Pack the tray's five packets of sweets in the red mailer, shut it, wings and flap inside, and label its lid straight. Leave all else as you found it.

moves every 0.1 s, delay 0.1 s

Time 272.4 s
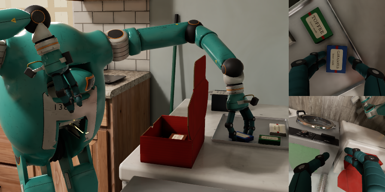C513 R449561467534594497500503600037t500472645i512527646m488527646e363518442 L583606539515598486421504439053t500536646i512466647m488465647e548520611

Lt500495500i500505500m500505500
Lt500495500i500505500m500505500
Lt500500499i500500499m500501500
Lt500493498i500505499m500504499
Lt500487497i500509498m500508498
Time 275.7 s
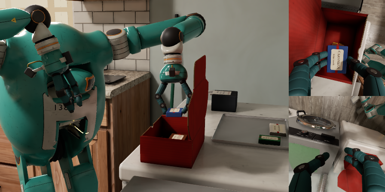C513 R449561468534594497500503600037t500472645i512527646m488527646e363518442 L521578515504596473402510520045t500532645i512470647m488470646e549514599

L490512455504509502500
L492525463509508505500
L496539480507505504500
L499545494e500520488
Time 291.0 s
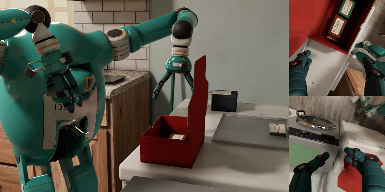C513 R450561467534594497500503600037t500472645i512527646m488527646e362518442 L527574553490599490402489486126t500574646i512427647m488427647e534505632

L519496551501484501500e457485547
L527498544501483500500
L534500536501481499500
L536504524501483495500
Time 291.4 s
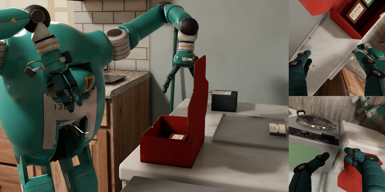C513 R449561468534594497500503600037t500472645i512527646m488527646e362518442 L537573572493599489408489462126t500574646i512427647m488427647e518499648

L536504513500484490500
L535506505498486487500
L534507500497487486500
L535507495497487485500
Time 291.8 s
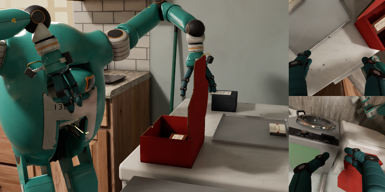C513 R449561467534594497500503600037t500472645i512527646m488527646e362518442 L553575576512598487418502443126t500574646i512427647m488427647e516497649

L537508491496488485500
L542509488496488489500
L548511487496487493500
L551511486497486496500
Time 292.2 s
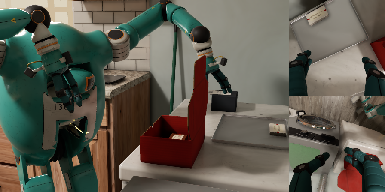C513 R449561467534594497500503600037t500472645i512527646m488527646e363518442 L572579571530594486431511428126t500574646i512427647m488427647e523499643

L553512486497486499500
L552511485497487501500
L552511485497487501500
L552511485498486502500
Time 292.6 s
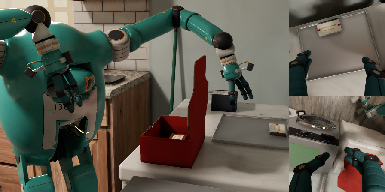C513 R449561468534594497500503600037t500472645i512527646m488527646e363518442 L595584566532594488447507415126t500574646i512427647m488427647e536508632

L551511486499487504500
L546510487500489507500e525523458
L540508488501490509500e521521453
L533510489502492510500
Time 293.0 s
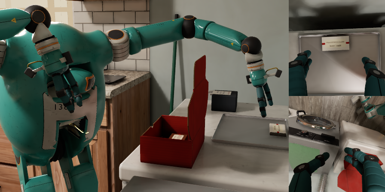C513 R450561468534594497500503600037t500472645i512527646m488527646e363518442 L615589561524597493463503407126t500574646i512427647m488427647e546518614

L525521492502494510500
L517528495502496509500
L509524498502498505500
L503514499501500501500
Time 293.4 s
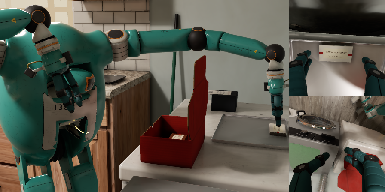C513 R450561467534594497500503600037t500472645i512527646m488527646e363518442 L622599559511599497469501405126t500574646i512427647m488427647e551529595

L500505500
hold
hold
hold
L501502501
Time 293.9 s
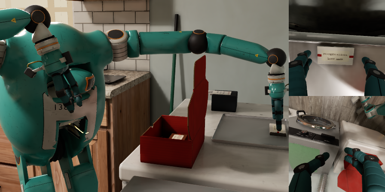C513 R450561467534594497500503600037t500472645i512527646m488527646e363518442 L622600558511599497468501405126t500574646i512427647m488427647e551529595

L501504501
L500505500
L500505499
L500506499
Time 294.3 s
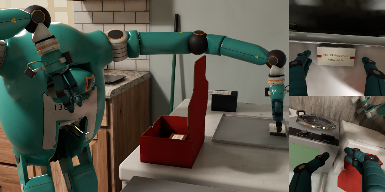C513 R450561467534594497500503600037t500472645i512527646m488527646e363518442 L622602559512599497468501405126t500574646i512427647m488427647e551530595

L500506500
L500506500
L500505500
L500506500
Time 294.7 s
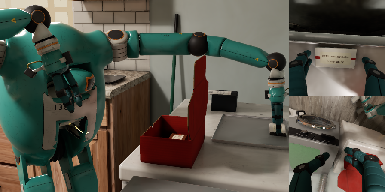C513 R449561467534594497500503600037t500472645i512527646m488527646e363518442 L622604559511599497468501405126t500574646i512427647m488427647e551532594

L501506500
L500506500
L500506500
L500506500
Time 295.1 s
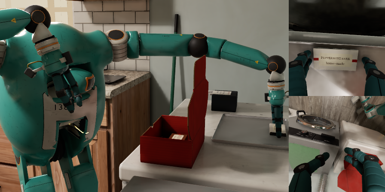C513 R449561467534594497500503600037t500472645i512527646m488527646e363518442 L622607559512599497468501405126t500574646i512427647m488427647e551533594

L500500500
hold
hold
hold
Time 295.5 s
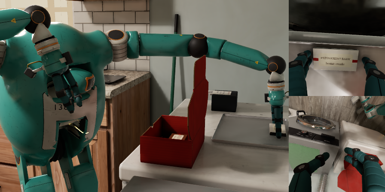C513 R450561467534594497500503600037t500472645i512527646m488527646e363518442 L622607559512599498468501405126t500574646i512427647m488427647e551533594

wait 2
Lt500498500i500502500m500503500
Lt500495500i500504500m500505500
L500500500500500501500i500504500
Lt500496500i500504500m500505500
L500500499500500500500t500496500i500504500m500505500
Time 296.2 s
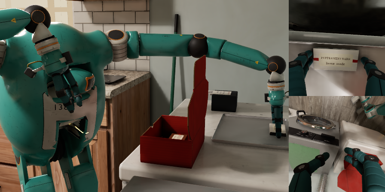C513 R449561468534594497500503600037t500472645i512527646m488527646e363518442 L622607559511599498468501405122t500570646i512431647m488430646e551533593

Li500504500m500506501
Lt500497500i500504500m500506501
Lt500497500i500504500m500506501
Lt500497500i500504500m500505500
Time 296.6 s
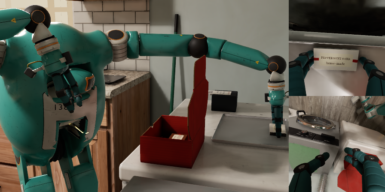C513 R449561468534594497500503600037t500472645i512527646m488527646e363518442 L622607559511599498468501405114t500566646i512436647m488435647e551533593

Lt500497500i500504500m500505500
Lt500497500i500504500m500505500
Lt500500499i500499500m500506501
Lt500502500m500506501
Lm500506500
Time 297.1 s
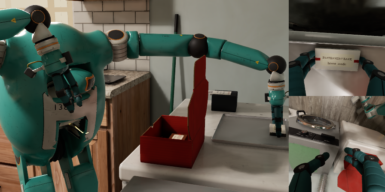C513 R449561468534594497500503600037t500472645i512527646m488527646e363518442 L622607559511599498468502405109t500565645i512438647m488439646e551533593

Lt500497501i500501500m500503501
Lt500489502i500507501m500507502
L500501500t500482502i500512501m500511502
Lt500482502i500513502m500515502
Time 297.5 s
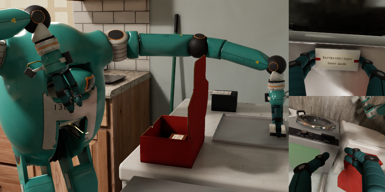C513 R449561467534594497500503600037t500472645i512527646m488527646e363518442 L622606559511599498468502405105t500562646i512440647m488440647e551533593

Lm500516501
L500493500t500484501m500517501
L499482500i500513501
L495476502499500496500t500483501i500512501m500515501
L488477505498500492500
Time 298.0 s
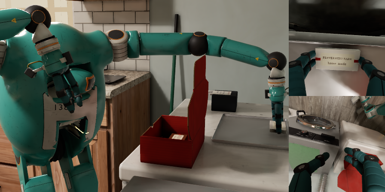C513 R450561467534594497500503600037t500472645i512527646m488527646e363518442 L622601558513599498468502405104t500563646i512441647m488441646e551529598

L483479506497500491500
L478482506497500491500
L469485508497500491500
L460487511498500491500
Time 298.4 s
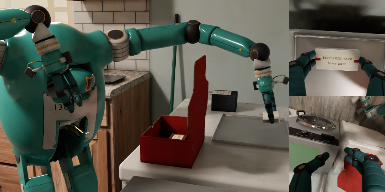C513 R450561467534594497500503600037t500472645i512527646m488527646e363518442 L612592561528596494469503405104t500562646i512441647m488441646e545517617

L453487513498500495500
L449486513499500498500
L449486513
L449486512
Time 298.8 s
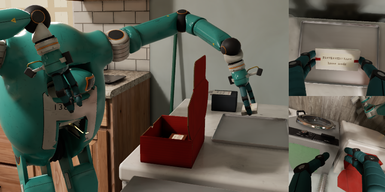C513 R449561468534594497500503600037t500472645i512527646m488527646e362518442 L591586567534594492469503405104t500562646i512441647m488441646e536507632

L449485513
L449485514500500502500
L450485513501500505500e477490521
L450485512503500509500
